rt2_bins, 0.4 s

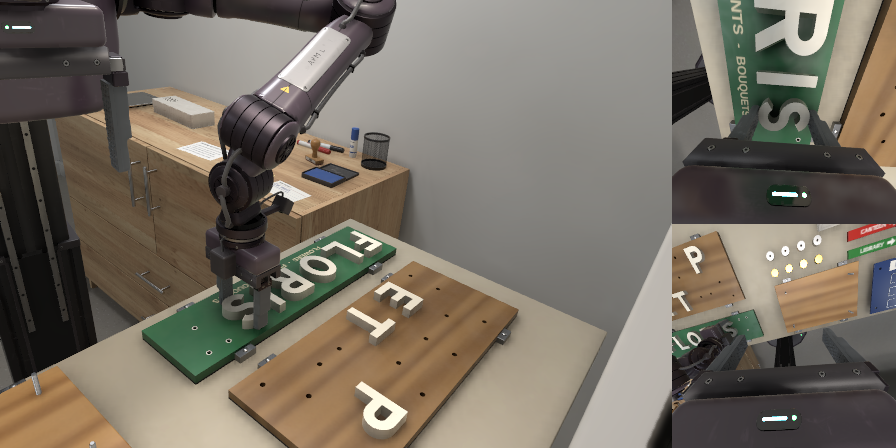R 434 -34 322, 0 0 -100, 0 -100 0, 110. L 335 207 17, 1 0 -100, 99 17 1, 69. Base. Camera 851 -98 479, -65 60 -46, 65 76 9

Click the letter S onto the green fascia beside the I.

0 128 128 128 128 128 128 0 127 127 118 128 128 128 128 128 128 128
